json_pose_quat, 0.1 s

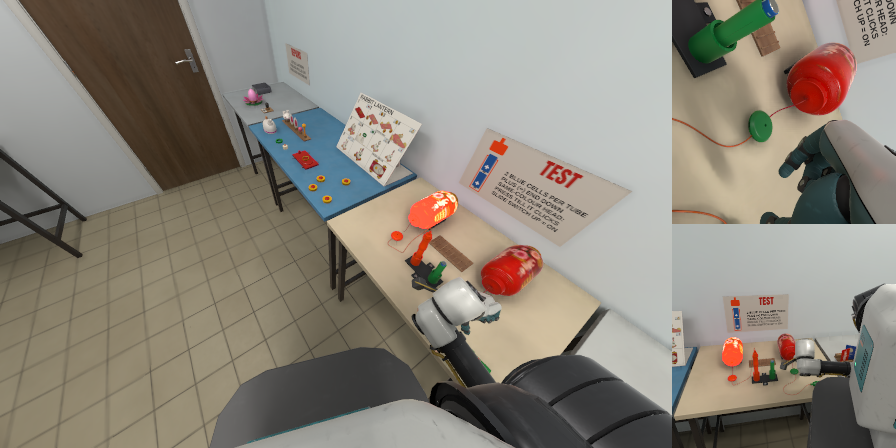R 183 -411 74, -39 -18 -91, 53 -85 -6, 22, tips 15 21 124, 15 73 126, 6 44 74, -10 40 66, -21 39 59. Base. Camera 72 -21 691, 64 -14 -75, -21 -98 0
{"arm": {"position": [0.183, -0.411, 0.074], "rotation": [0.033, 0.937, 0.274, -0.215], "gripper": 0.022, "thumb": [0.015, 0.021, 0.124], "index": [0.015, 0.073, 0.126], "middle": [0.006, 0.044, 0.074], "ring": [-0.010, 0.040, 0.066], "little": [-0.021, 0.039, 0.059]}, "base": [0.000, 0.000, 0.000]}

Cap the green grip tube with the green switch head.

{"arm": {"position": [0.142, -0.405, 0.062], "rotation": [0.039, 0.950, 0.207, -0.232], "index": [0.015, 0.072, 0.126], "ring": [-0.010, 0.040, 0.067], "little": [-0.021, 0.040, 0.059]}}
